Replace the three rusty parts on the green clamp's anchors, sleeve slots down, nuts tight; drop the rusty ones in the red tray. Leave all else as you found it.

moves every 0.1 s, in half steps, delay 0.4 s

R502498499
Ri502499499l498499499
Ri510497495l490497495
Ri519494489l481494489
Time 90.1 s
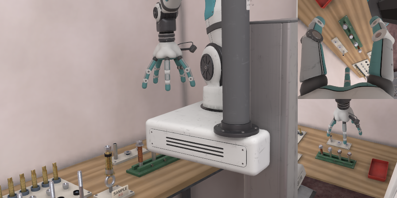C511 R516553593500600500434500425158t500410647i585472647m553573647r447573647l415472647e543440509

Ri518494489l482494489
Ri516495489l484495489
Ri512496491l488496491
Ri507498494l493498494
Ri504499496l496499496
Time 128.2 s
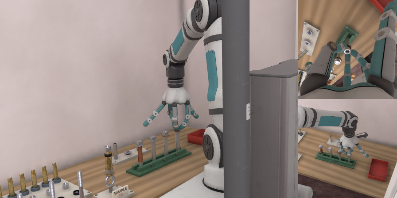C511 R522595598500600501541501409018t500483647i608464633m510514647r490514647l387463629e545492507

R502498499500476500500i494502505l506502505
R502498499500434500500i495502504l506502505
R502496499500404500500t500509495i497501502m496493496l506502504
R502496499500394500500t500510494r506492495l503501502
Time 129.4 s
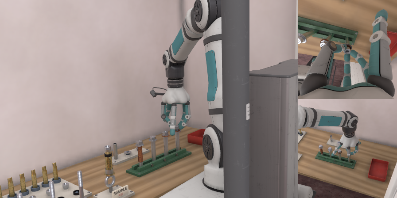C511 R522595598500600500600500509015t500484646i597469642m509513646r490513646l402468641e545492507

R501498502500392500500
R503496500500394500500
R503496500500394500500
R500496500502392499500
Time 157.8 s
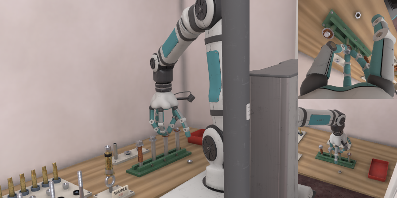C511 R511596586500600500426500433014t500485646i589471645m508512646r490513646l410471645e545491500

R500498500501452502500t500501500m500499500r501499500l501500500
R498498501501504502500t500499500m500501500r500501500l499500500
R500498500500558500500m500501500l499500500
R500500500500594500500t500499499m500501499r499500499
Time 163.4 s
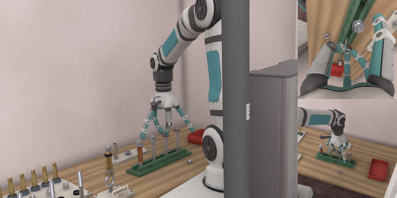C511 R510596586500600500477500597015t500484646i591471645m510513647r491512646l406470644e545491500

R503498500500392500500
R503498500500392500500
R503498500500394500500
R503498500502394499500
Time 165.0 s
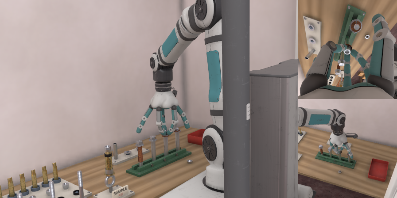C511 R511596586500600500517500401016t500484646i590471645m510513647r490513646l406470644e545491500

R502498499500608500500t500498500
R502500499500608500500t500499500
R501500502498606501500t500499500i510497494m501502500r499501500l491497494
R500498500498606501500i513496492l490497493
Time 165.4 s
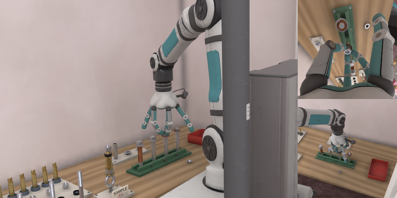C511 R511596586500600500457500410020t500482646i591470645m511514646r490515646l406470644e545491500

R502498499500608500500t500498501i513496492l489497493
R502498499500608500500i511496492l490497492
R502500499500606500500i508497493l490497492
R501500502500606500500
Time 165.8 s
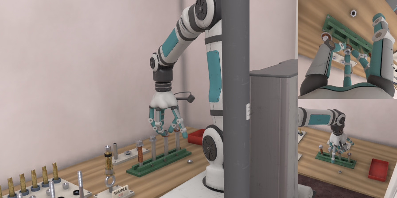C511 R511595586500600500405500468024t500481646i592470644m512516647r488516646l405469643e545491500

R500500500501606502500i504499497
R502498499501606502500
R502498499500608500500l499499499
R503498500498608501500i503499497
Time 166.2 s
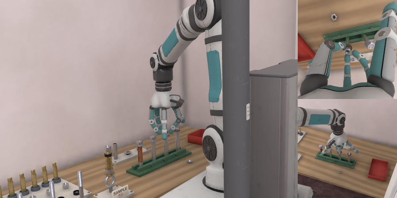C511 R511595586500600500411500546026t500479647i608465634m513517647r488517646l392465633e545491500

R500500500500606500500
R502500499500606500500
R502498499500606500500
R503498500501606502500
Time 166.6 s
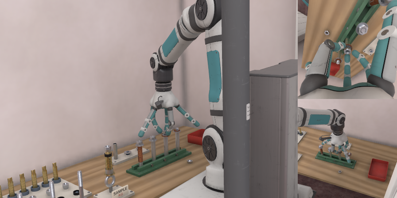C511 R511595586500600501471500596026t500479647i610464631m513517647r488517646l388464630e545491500

R500498500501608502500
R502500499500608500500
R502500499500606500500
R500498500501606502500
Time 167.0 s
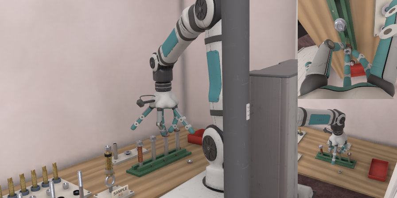C511 R511595586500600500549500587026t500479647i612464630m513517647r488517646l387463629e545491500

R500498500501606502500
R502498499498606501500
R502500499498608501500t500502500m498498500r501498500
R503500500500608500500t500505500m497496500r503496500
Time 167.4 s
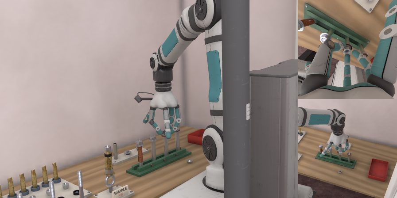C511 R511596586500600500597500526026t500479647i612464630m513517647r488517646l387463629e545491500

R502500499500596500500m497496500
R502498499500558500500t500505500m497496500r503496500
Rt500501499m499499499r501499499
Rt500506497i498500502m497496497r503496497l501501501
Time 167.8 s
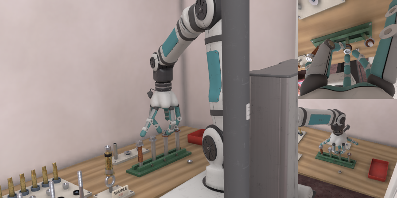C511 R510595586500600500586500448026t500479647i612464630m513517647r488517646l387463629e545491500

Rt500510494i494502505m495493495r505492495l504502504
R500498500500490500500t500513493m494492495r506490494l507502506
R500498500500452500500t500508495i494502505m497495497r503493496l506502505
R500498500500412500500t500508496i494502505m497495497r503493496l506502505
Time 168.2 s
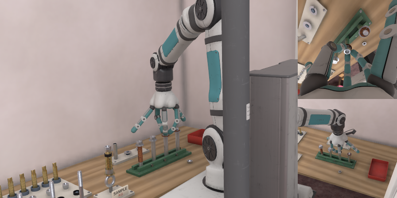C511 R511595586500600500554500416018t500483647i612464630m510513647r490514647l387463629e545491500

R502498499500396500500i494502505r504492496l506502505
R502498499500394500500t500510495i494502504m496493496r505491495l506502505
R502498499500392500500t500512493i494502504m495492495r506490494l506502504
R502498499500392500500i495502503l503501502
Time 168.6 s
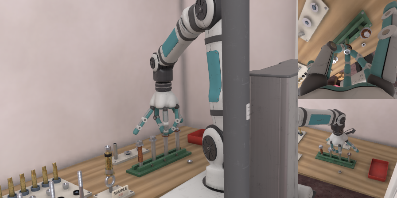C511 R511596586500600500566500425015t500484646i607465634m509512646r491513646l393465634e545491500

R502498499500392500500i494502503m495493496
R502498499500392500500l503501502
R502496499500394500500i495501503
R502496499500394500500i495502503
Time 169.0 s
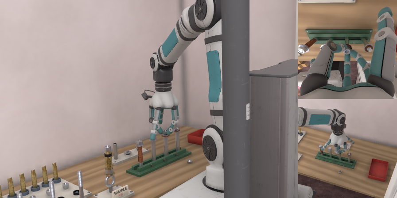C511 R511596586500600500600500494015t500484646i599468640m509512646r491513646l399467639e545491500

R502498499500392500500
R503498498500392500500i498501501m496492496
R503498498500392500500
R502498499500394500500
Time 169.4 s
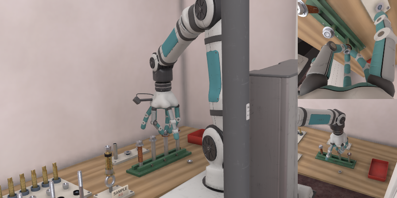C511 R510595586500600500573500568015t500484646i594470643m508512646r491513646l403468642e545491500

R503498500500394500500
R503498500500392500500
R503498500500392500500
R503498500502394499500
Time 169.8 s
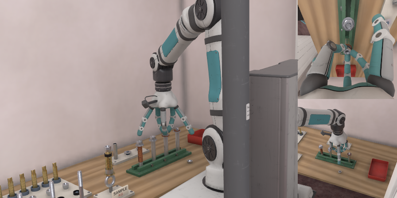C511 R510595586500600501502499600015t500485646i590471645m509512646r491513646l404469642e545491500

R503498500502394499500
R503498500502392499500
R503498500499392498500
R503498500499392498500i499500500r505489494
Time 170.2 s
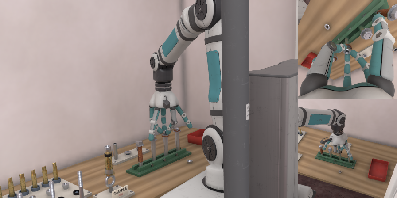C511 R510595586499600500429500571014t500485646i590471645m509512646r491513646l404469642e545491500

R503498500500392500500
R503498500501394502500
R501498502500394500500
R501498502502392499500
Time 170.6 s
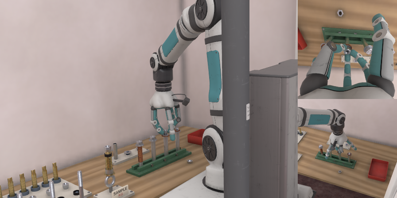C511 R510595586500600500400500499015t500485646i590471645m509512646r491513646l404469642e545491500

R501498502502392499500
R501498502500392500500
R501498502500394500500t500510494m497493496r505490494
R500498500501426502500t500505498m498497499r502495498
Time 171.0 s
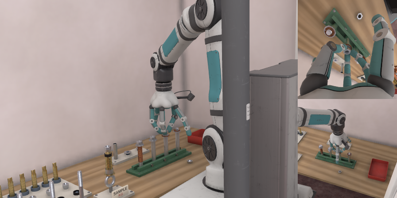C511 R511595586500600500431500427014t500485646i589471645m508512646r490513646l404469642e545491500

R500498500t500499500m501500500r500501500
R500498500500528500500
R500498500500576500500m501501500r500501500
R500500500500600500500t500499499r499500499
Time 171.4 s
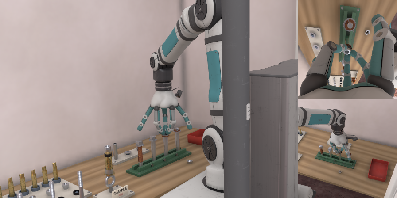C511 R511595586500600500495500400014t500485646i589471645m508512646r490513646l404469642e545491500

R502500499500606500500t500498499m500502499r498500499
R502500499500608500500t500497500m500502499r498501499
R500498500500608500500t500497500m500502499
R500498500500606500500i504499498m501502500l497499498
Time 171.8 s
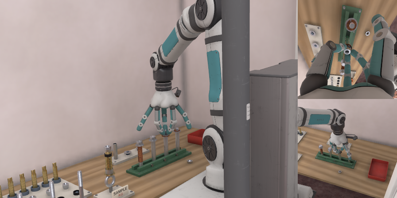C511 R511595586500600500491500400018t500483646i589471645m511513647r490515647l404469642e545491500

R503498500500606500500t500499501i513496493r499501501l491497494
R503500500501608502500i516495490m501501501
R502500499501608502500i515495490m501501501l492497494
R502498499498606501500i512496491l494498495
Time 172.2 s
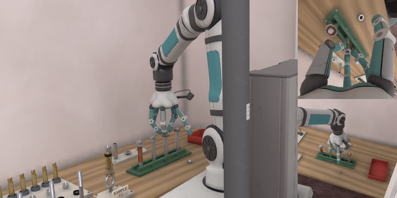C511 R510595586500600500422500437022t500480646i589471645m511515646r488516646l404469642e545491500

R502498499498606501500i508497493l495498495
R500500500500606500500i505498495l496499496
R500500500500606500500
R500498500500608500500i504499496l496499497
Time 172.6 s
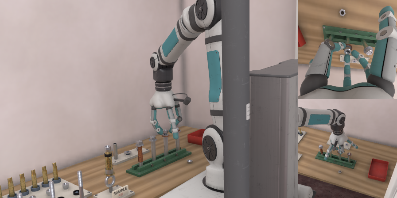C511 R511595586500600501401500512025t500479647i604467637m512517647r487517647l396466637e545490500

R503498500500608500500i504499496
R502498499501606502500
R502500499501606502500l496499497
R502500499500608500500l496499496
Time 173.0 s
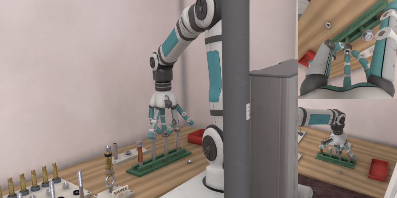C511 R510595586500600500439500579025t500479647i609465633m512517647r487517647l394465635e545491500

R503500500498608501500
R501498502500606503500l497499497
R502498499500606500500
R502498499500606500500
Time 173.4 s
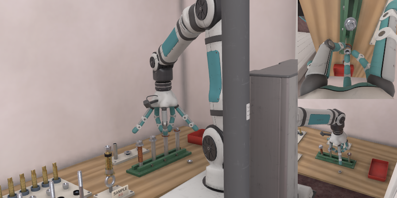C511 R510595586500600501515499599025t500479647i609465633m512517647r487517647l391465633e545490500

R500500500500606500500
R502500499500608500500
R502498499500608500500
R502498499501606502500
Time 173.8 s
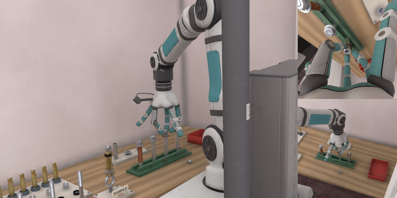C511 R511595586500600500581500558025t500479647i609465633m512517647r487517647l387464629e545491500

R500498500501606502500t500503500m498497500r502498500
R502498499500606500500t500505500m497495500r503496500
R502500499500590500500t500505500r503496500
R500500500500550500500t500505500m497495500r503496500
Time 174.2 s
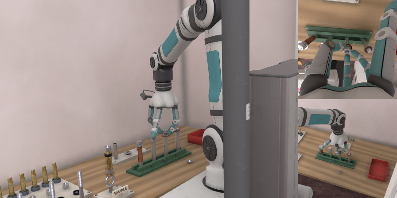C511 R511595586500600500598500482025t500479647i609465633m512517647r487517647l387464629e545491500

Rt500502499m498498499r501499499l501500500
Rt500507496i502499498m495494496r504495497l504501503
Rt500511493i498500501m493490493r506492494l506502505
R503500500500484500500t500512492i495501504m492490492r506491494l506502505
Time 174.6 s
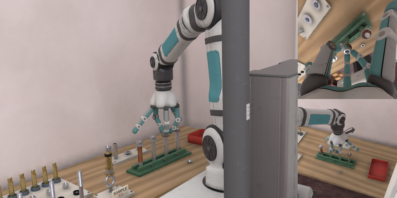C511 R511595586500600500560500420018t500483647i609465633m510514647r489514647l387464629e545490500

R503498500500442500500t500513493i495502504m492489493r506491494l506502505
R503496500500408500500i496501503m493489493l506502505
R502496499500394500500i498501501r508493495l506502504
R502498499500392500500l506502504
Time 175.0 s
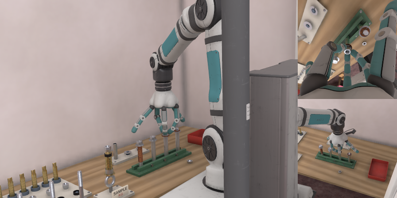C511 R510595586500600500554500416015t500484646i608465634m509513647r491513646l390464631e545491500

R502498499500392500500i501500500m494488493l506502504
R503498500500394500500l506502504
R503498500500394500500l506502504
R502498499500392500500i501500499l507502504
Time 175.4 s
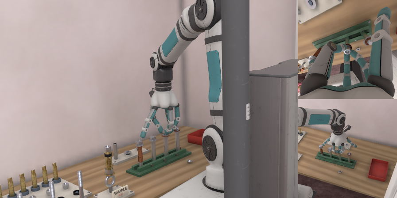C511 R510595586500600500591500460015t500485646i599468640m508513647r490511646l397467637e545491500

R502498499500392500500i498501501l507502504
R500498500500394500500
R501498502500394500500i496501502
R502498499500392500500i496501502m494488493
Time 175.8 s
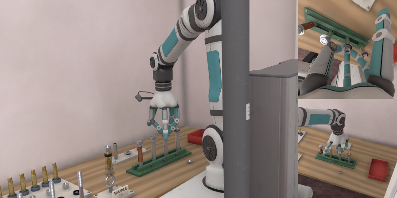C511 R511595586500600500593500537014t500485646i599468640m509513647r491512646l404469642e545491500

R502498499500392500500
R500498500500392500500i496501502
R500498500500392500500
R502498499500394500500i496501502
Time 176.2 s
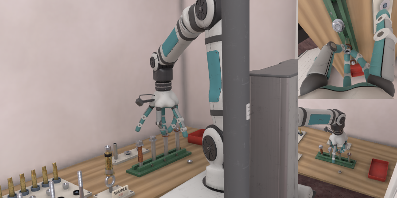C511 R511595586500600500538500593014t500485646i597469642m509513647r491512646l411471645e545491500

R502498499502394499500
R502498499502392499500
R502498499500392500500
R502498499500394500500
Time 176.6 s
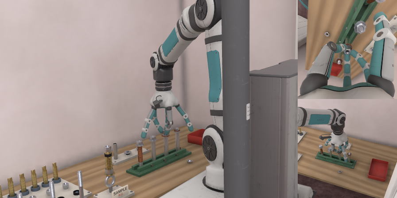C511 R510595586500600500459500591014t500485646i593470644m509513647r491512646l411471645e545491500

R502498499500394500500
R502498499500392500500
R502498499500392500500
R502498499502392499500
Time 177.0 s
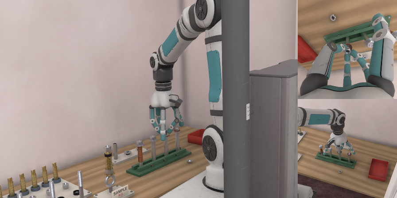C511 R510595586500600500406500534014t500485646i590470645m509513647r491512646l411471645e545490500

R502498499502392499500
R502498499500394500500
R503498500500394500500
R503498500500392500500
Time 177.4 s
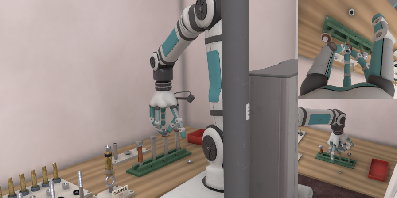C511 R510595586500600500410500456014t500485646i590470645m509513647r491512646l411471645e545491500

R502498499500398500500t500510495m495489494r506494496
R502498499500434500500t500504498m498496498r502498499
R503498500500482500500t500499500m500501500r500501500
R503498500500538500500m500501500
